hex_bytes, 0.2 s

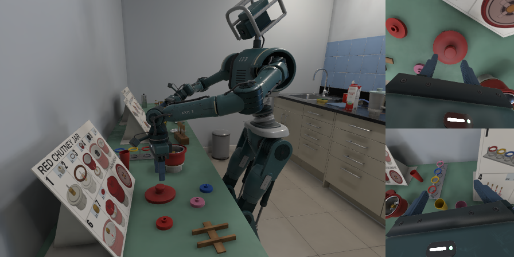R -183 252 1261, -76 52 -40, -45 3 89, 110. L -118 373 737, 1 100 0, -36 1 93, 56. Base. Camera 463, 0 27 96, 100 0 0

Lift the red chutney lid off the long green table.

8009D183673E79F86300B8117F68198007F87E77DA800800800
